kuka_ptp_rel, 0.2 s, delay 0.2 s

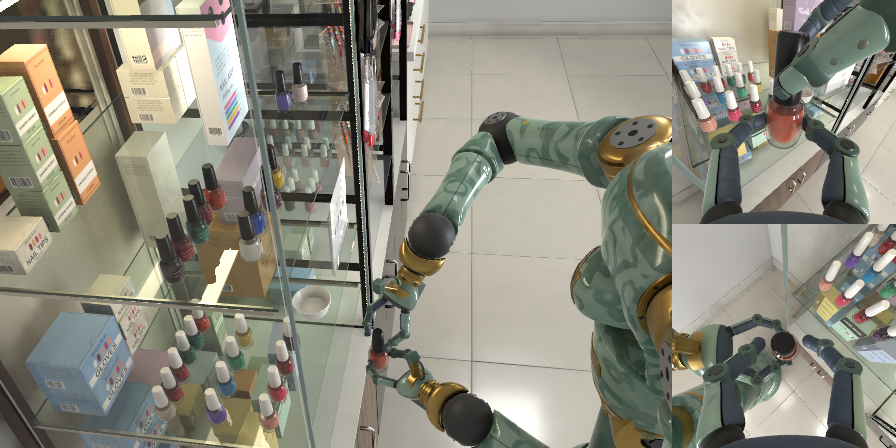R joints 60 53 -83 124 -132 49 -62, 363 -59 1145, 41 50 -76, 77 -64 0, 29, tips 0 -20 96, 0 20 97. L joints -7 5 -29 106 -146 18 -123, 362 -55 1103, 76 -63 -14, -64 -77 0, 19, tips 0 16 96, 0 -15 95. Torso joints 630. Camera 271 554 1855, 18 -76 -62, -98 -17 -7

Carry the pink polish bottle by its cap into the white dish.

R: PTP_REL {A1 -0.12, A2 0.32, A3 0.02, A4 0.38, A5 -0.14, A6 0.00, A7 0.10}
R: GRIP(16.4)
R: SET_thumb({thumb_x 0.0, thumb_y 2.3, thumb_z 0.0})
R: SET_index({index_x 0.0, index_y -2.0, index_z 0.0})
L: GRIP(4.8)
L: SET_index({index_x 0.0, index_y 0.0, index_z -1.1})
